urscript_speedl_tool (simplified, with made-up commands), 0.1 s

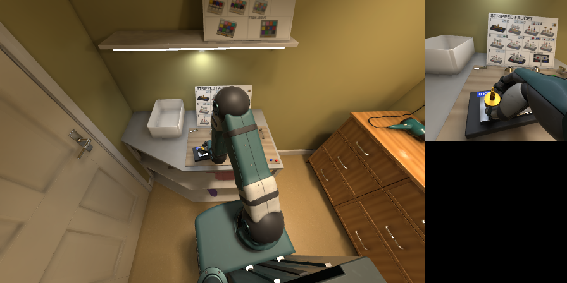R -64 753 527, -57 80 18, 30 -1 95, 28, tips 13 24 124, 23 68 125, 6 67 124. Base. Head -12 52. Camera 821, 0 78 62, 100 0 0

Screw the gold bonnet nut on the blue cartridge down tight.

speedl(in_tool([0.013, 0.001, 0.016, 0.59, -1.56, -1.20]), a=5)
rq_move(220)
set_thumb([-0.013, -0.074, 0.018])
set_index([0.008, 0.029, 0.005])
set_middle([0.005, 0.029, 0.013])
set_base([0.000, 0.000, 0.00])
set_head([0.00, 0.00])
